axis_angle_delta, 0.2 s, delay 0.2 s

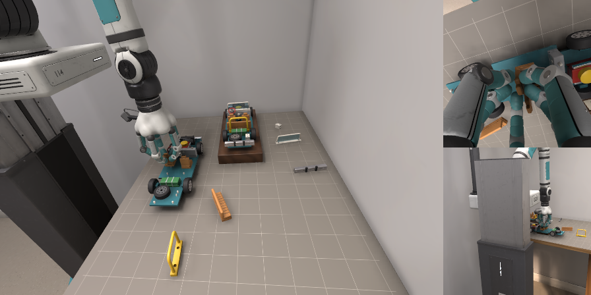R 370 -76 77, 0 0 -100, 97 23 0, 20, tips 0 -18 146, 17 -5 146, 10 14 146, -11 15 146, -14 -5 145. Base. Camera 571 -560 406, -6 84 -55, 99 0 -11

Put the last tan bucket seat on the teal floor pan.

position: 0.0 0.0 -0.9; rotation: -0.01 0.01 1.00 0.8; gripper: 0.6; thumb: 0.0 0.2 -0.1; index: -0.3 -0.1 0.0; middle: -0.1 -0.1 0.0; ring: 0.2 -0.2 -0.1; little: 0.0 0.0 0.0
